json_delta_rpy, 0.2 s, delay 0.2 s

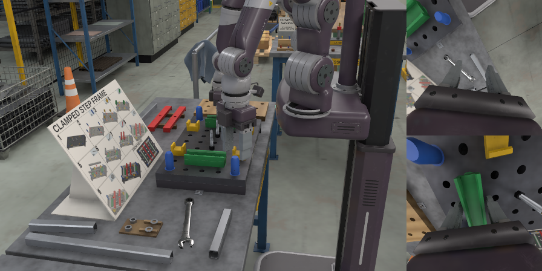R 353 -108 50, 0 0 -100, 0 100 0, 56. L 230 378 172, 0 -1 -100, -75 66 0, 55. Base. Camera 87 1341 643, 21 -89 -40, -98 -21 -3

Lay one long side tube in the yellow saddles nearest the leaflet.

{"right": {"position": {"x": -0.5, "y": 0.5, "z": 5.4}}}
